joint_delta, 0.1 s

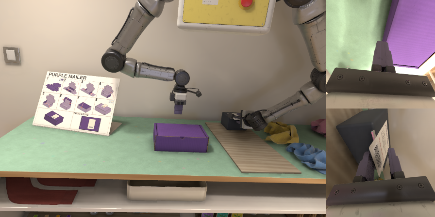R joints 20 38 -97 86 -76 -59 39, 350 -166 91, 91 32 -26, 25 10 96, 30. L joints 5 42 -72 123 17 -84 3, 170 157 135, 0 1 -100, -95 -32 0, 0. Torso joints 752. Base. Camera -879 -10 466, 93 22 -29, 25 -97 7

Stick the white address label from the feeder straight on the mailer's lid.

R500501500500499500501470 L500500500500500500500501 B500500500
